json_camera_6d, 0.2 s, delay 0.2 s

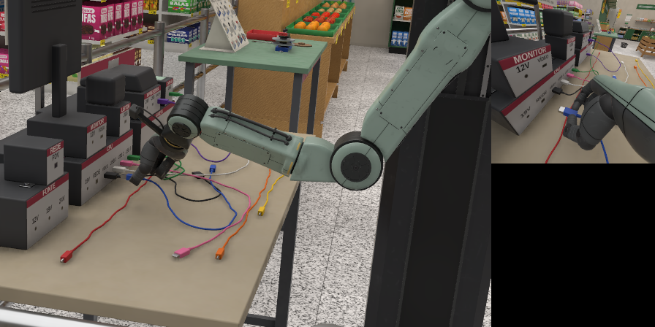R -245 40 1661, -55 78 29, 9 -29 95, 2, tips 24 40 128, 25 69 131, 8 54 75, -14 52 67. Base. Camera 574, 7 -96 -28
{"arm": {"position": [-0.245, 0.040, 1.661], "rotation": [-0.831, -0.549, -0.089, 0.088, -0.288, 0.954], "gripper": 0.002, "thumb": [0.024, 0.040, 0.128], "index": [0.025, 0.069, 0.131], "middle": [0.008, 0.054, 0.075], "ring": [-0.014, 0.052, 0.067]}, "base": [0.000, 0.000, 0.000]}

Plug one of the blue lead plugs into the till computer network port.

{"arm": {"position": [-0.280, 0.054, 1.689], "rotation": [-0.808, -0.588, 0.044, 0.246, -0.268, 0.932], "gripper": 0.000, "thumb": [0.026, 0.061, 0.116], "index": [0.028, 0.050, 0.119], "middle": [0.008, 0.054, 0.075], "ring": [-0.014, 0.052, 0.067]}, "base": [0.000, 0.000, 0.000]}
